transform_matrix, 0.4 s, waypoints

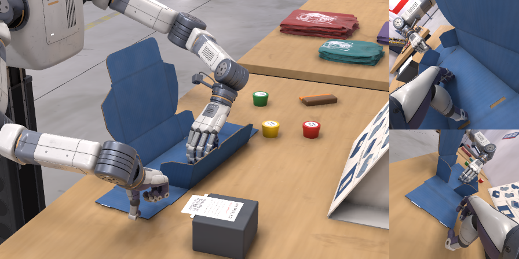R 544 -339 820, 1 14 -99, 5 99 14, 32, tips 15 14 108, 15 80 109, 6 44 74, -10 40 66, -21 39 60. L 551 -16 815, 1 -2 -100, 23 97 -2, 90, tips 16 9 123, 22 -96 125, 5 -96 124, -12 -96 122, -27 -97 106. Base. Camera 1137 -1439 1571, -36 84 -41, 92 39 0
right matrix: -0.999 0.052 0.008 0.544 0.053 0.989 0.137 -0.339 -0.001 0.137 -0.991 0.820; gripper: 0.032; thumb: 0.015 0.014 0.108; index: 0.015 0.080 0.109; middle: 0.006 0.044 0.074; ring: -0.010 0.040 0.066; little: -0.021 0.039 0.060
left matrix: -0.972 0.233 0.005 0.551 0.233 0.972 -0.020 -0.016 -0.010 -0.019 -1.000 0.815; gripper: 0.090; thumb: 0.016 0.009 0.123; index: 0.022 -0.096 0.125; middle: 0.005 -0.096 0.124; ring: -0.012 -0.096 0.122; little: -0.027 -0.097 0.106
base: 0.000 0.000 0.000

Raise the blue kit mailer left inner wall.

right matrix: -0.999 0.054 0.005 0.547 0.054 0.989 0.135 -0.340 0.002 0.135 -0.991 0.802; middle: 0.006 0.044 0.075; ring: -0.010 0.040 0.067
left matrix: -0.974 0.229 -0.005 0.553 0.229 0.973 -0.016 -0.014 0.001 -0.017 -1.000 0.795; gripper: 0.075; thumb: 0.015 0.001 0.124; index: 0.021 -0.094 0.126; middle: 0.004 -0.096 0.125
